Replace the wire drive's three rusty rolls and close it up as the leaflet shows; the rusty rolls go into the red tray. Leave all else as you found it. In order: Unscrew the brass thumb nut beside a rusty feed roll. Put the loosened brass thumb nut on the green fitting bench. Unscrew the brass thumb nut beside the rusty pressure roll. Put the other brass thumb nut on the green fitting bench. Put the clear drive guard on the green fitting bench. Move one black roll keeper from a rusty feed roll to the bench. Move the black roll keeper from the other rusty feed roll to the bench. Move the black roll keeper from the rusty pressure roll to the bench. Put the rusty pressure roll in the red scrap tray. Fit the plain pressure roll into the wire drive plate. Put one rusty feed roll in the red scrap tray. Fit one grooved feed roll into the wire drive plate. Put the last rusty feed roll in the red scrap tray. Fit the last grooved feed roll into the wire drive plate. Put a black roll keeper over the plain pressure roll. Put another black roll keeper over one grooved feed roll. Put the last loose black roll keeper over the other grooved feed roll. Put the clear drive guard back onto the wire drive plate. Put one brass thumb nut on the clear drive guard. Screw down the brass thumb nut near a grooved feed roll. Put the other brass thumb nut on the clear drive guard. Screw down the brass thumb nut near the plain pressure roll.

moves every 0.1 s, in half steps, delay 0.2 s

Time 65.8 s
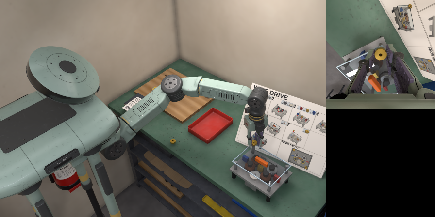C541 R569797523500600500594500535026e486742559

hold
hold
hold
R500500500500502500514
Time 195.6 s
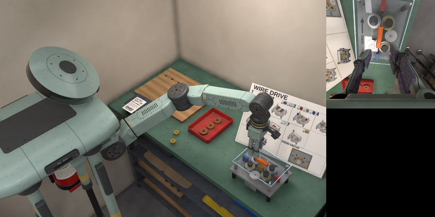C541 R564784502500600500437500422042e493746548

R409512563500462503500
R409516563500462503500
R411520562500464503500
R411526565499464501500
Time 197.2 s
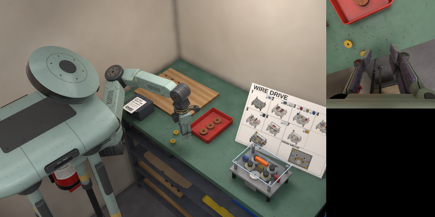C541 R491807553500600500540500408042e419752603

R452552535500474503500e433530499
R473544518500482503500
R489526506
hold
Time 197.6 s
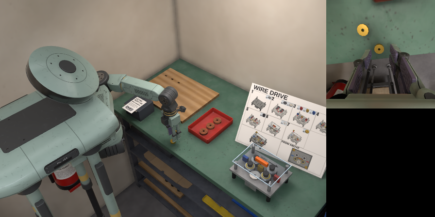C541 R479818562500600499559499419042e399758603

hold
hold
R503510500
R503522497
R501526499
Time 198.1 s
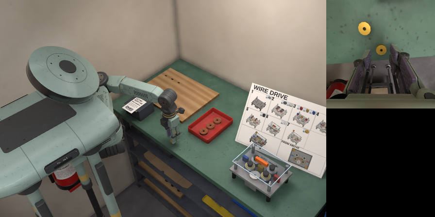C541 R478820563500600500560500420042e397760603

R500524500
R500518500
R500510500
R500504500
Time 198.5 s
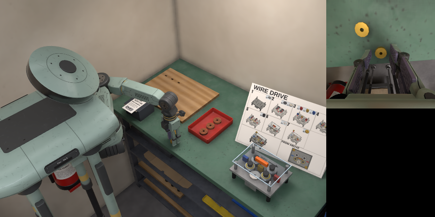C541 R478825562499600500560500420042e398762603

R500502500
R500500500501500499476
hold
hold
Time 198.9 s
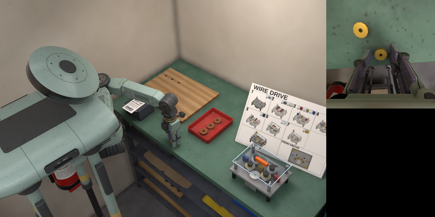C541 R478826562500600500560500420042e398763603

hold
hold
hold
hold
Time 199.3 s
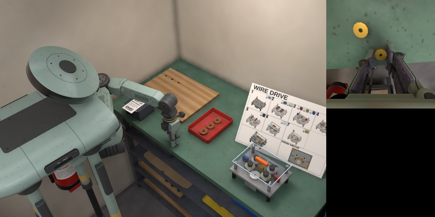C541 R478826562500600500560500420027e398763603

hold
hold
hold
R511476491500494500500
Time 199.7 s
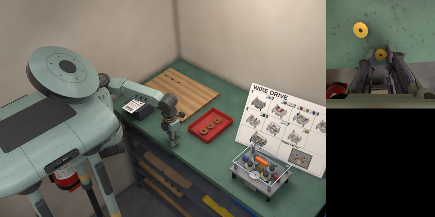C541 R478826562500600500560500420026e398763603

R523454478500488500500
R545446457499484501500
R562448441499480501500
R575450430500478500500
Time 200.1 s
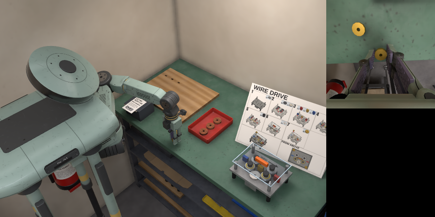C541 R481820559500600500565500424026e401760603

R575458427500478500500
R577460424499478499500e614466477
R579464426499478499500e608468468
R577466427499478499500e604470460
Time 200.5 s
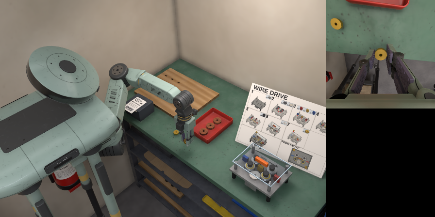C541 R497810544499600500576501435026e424750602

R579468426500476497500e600470453
R577470424500478497500e600492453
R580470424500478500500e604508449
R580472424500478500500e597504442
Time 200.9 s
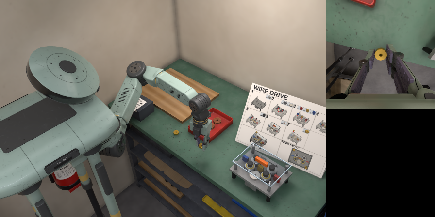C541 R514803529500600500586500449026e447743593

R580474424501476499500
R579474423500476497500
R579476426500478497500
R580478424500478497500
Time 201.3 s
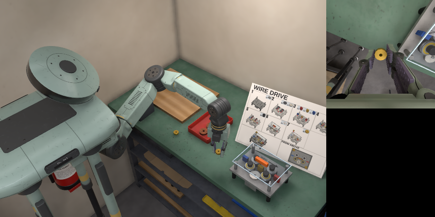C541 R531797512499600500593501464026e468742580

R581480423500478497500
R580482424500478497500
R583482424500476497500
R583486424500476497500
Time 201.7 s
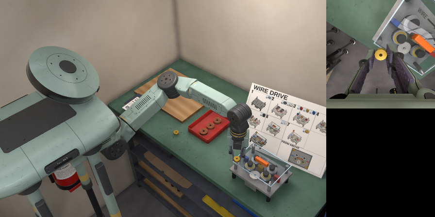C541 R548792496499600500598501480026e483739562

R580490424500478497500
R577498427500480497500
R572506436500482497500
R550518457501486499500
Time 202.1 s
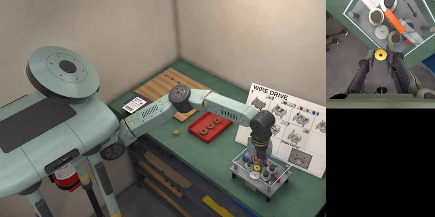C541 R565789479499600500600501497026e495741538

R529524477501490499500
R513520495500496497500
R504508501
hold
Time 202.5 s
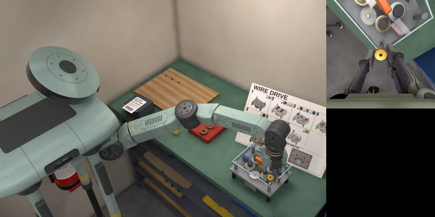C541 R574793471499600500600501507026e500746519

hold
R500502500
R500506500
R500508500
R500508500
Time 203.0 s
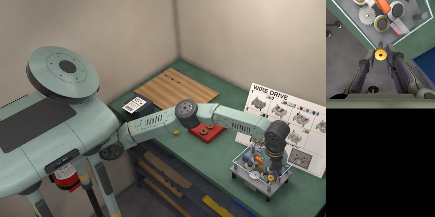C541 R575793471500600500600500506026e500746520

R499508501
R499510501
R500510500
R500510500
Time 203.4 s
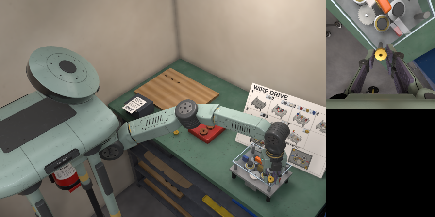C541 R574795471500600500600500506026e500747521

R500506500
hold
hold
R500498500500544500500
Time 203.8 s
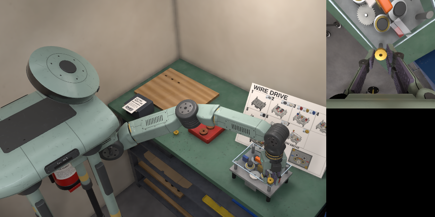C541 R574797471500600500600500506026e500747521

R501500501500588500500
R501498501500606500500
R501498501500608500500
R501498501500610500500
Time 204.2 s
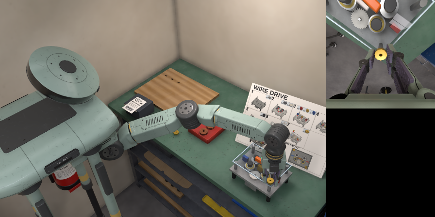C541 R575797471500600500597500475026e500748521

R501500501500610500500
R501500501500610500500
R501500501500610500500
R501500501500608500500
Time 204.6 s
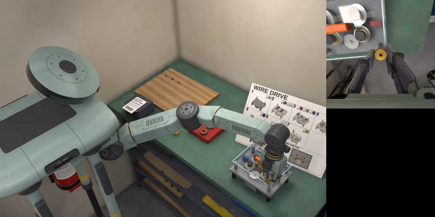C541 R575797471500600500550500414026e501750521

R501498501500610500500
R501498501500610500500
R501498501500610500500
R501498501499608499500
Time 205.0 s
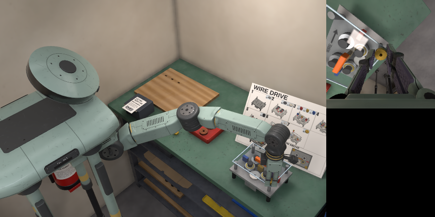C541 R575797471500600500473500404026e501751521

R501498501499610499500
R501498501500610500500
R501498501500610500500
R501500501500608500500
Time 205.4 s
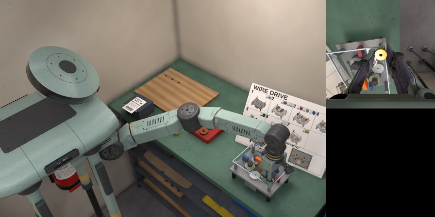C541 R575797471500600500408500462026e501752521

R501500501500610500500
R501498501500610500500
R501498501500610500500
R501498501500610500500
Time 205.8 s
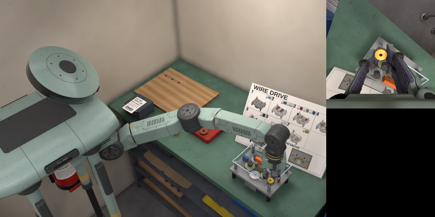C541 R575797470500600500405500530026e502753521

R501498501500610500500
R501500501500608500500
R501500501500608500500
R501498501500608500500
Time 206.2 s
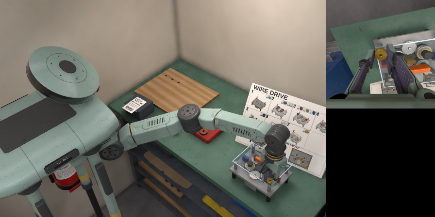C541 R575797470500600500456500590026e502753521

R501498501500602500500
R501498501499564499500
R501498501499526499500
hold
